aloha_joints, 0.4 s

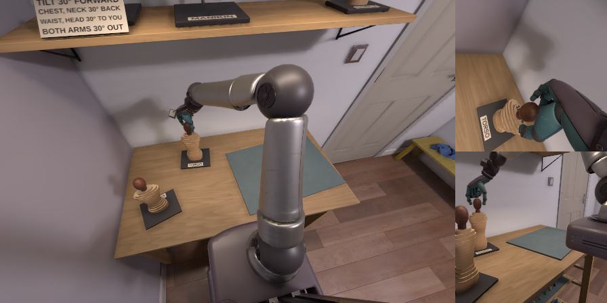R joints 6 35 30 86 -10 29 -13, 618 202 264, -1 -2 -100, 82 58 -3, 35, tips 15 12 124, 15 81 125, 6 44 74, -10 40 66, -21 39 60. Torso joints 686. Base. Camera 16 139 806, 61 -13 -79, -21 -98 0
[0.097, 0.604, 0.518, 1.509, -0.180, 0.499, -0.235, 0.37, 0.015, 0.012, 0.124, 0.015, 0.081, 0.125, 0.006, 0.044, 0.074, -0.010, 0.040, 0.066, -0.021, 0.039, 0.060, 0.686, 0.000, 0.000, 0.000]

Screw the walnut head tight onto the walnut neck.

[0.313, 0.987, 0.985, 1.100, -0.172, 1.127, -1.227, 0.37, 0.015, 0.012, 0.124, 0.015, 0.082, 0.125, 0.006, 0.044, 0.075, -0.010, 0.040, 0.066, -0.021, 0.039, 0.059, 0.687, 0.000, 0.000, 0.000]
